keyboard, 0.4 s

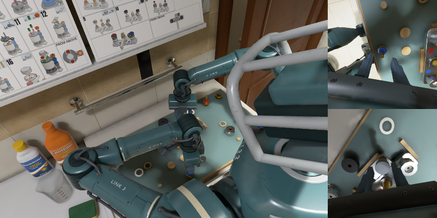R 15 749 665, 0 100 1, 100 0 -8, 42. L 24 723 420, 0 100 0, -10 0 100, 42. Base. Camera 1661, -7 72 69, 100 9 0

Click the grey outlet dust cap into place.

R> r3
